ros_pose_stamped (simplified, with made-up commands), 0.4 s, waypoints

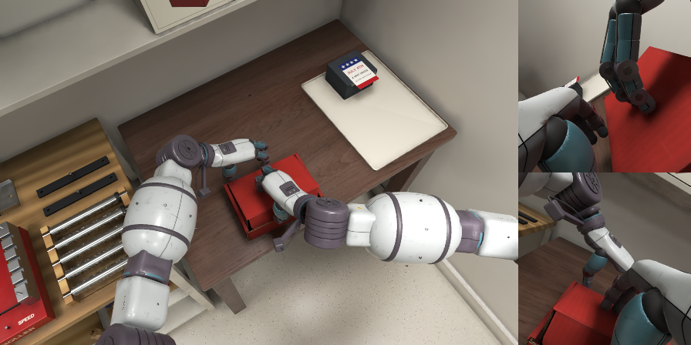R 597 -98 860, 24 9 -97, 97 -10 23, 70, tips 22 13 153, 30 100 154, 7 107 155. L 729 -109 814, -1 -23 -97, 0 97 -23, 65, tips 22 -16 153, 30 -101 154, 6 -101 154. Base. Camera 263 86 1754, 42 -20 -89, -51 -86 -5
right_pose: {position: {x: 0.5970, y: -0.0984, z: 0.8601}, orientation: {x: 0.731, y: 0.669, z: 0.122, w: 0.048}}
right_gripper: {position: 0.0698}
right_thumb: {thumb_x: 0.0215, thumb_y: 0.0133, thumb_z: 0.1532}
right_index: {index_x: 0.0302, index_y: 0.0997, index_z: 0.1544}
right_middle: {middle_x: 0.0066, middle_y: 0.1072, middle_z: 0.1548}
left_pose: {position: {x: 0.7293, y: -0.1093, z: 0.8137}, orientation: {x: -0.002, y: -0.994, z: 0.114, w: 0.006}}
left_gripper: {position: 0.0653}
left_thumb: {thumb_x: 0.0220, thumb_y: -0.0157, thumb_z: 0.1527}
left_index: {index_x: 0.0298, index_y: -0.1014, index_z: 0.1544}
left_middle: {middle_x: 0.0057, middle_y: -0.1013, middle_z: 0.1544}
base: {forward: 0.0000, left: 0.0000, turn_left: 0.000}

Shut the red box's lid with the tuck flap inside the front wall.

right_pose: {position: {x: 0.5860, y: -0.1016, z: 0.8460}, orientation: {x: 0.735, y: 0.665, z: 0.104, w: 0.085}}
right_gripper: {position: 0.0786}
right_thumb: {thumb_x: 0.0214, thumb_y: 0.0083, thumb_z: 0.1534}
right_index: {index_x: 0.0302, index_y: 0.1081, index_z: 0.1547}
right_middle: {middle_x: 0.0054, middle_y: 0.1071, middle_z: 0.1544}
left_pose: {position: {x: 0.7290, y: -0.1093, z: 0.8144}, orientation: {x: -0.001, y: -0.993, z: 0.114, w: 0.005}}
left_gripper: {position: 0.0657}
left_thumb: {thumb_x: 0.0226, thumb_y: -0.0153, thumb_z: 0.1526}
left_index: {index_x: 0.0298, index_y: -0.1011, index_z: 0.1537}
left_middle: {middle_x: 0.0057, middle_y: -0.1014, middle_z: 0.1544}
base: {forward: -0.0002, left: 0.0000, turn_left: 0.000}
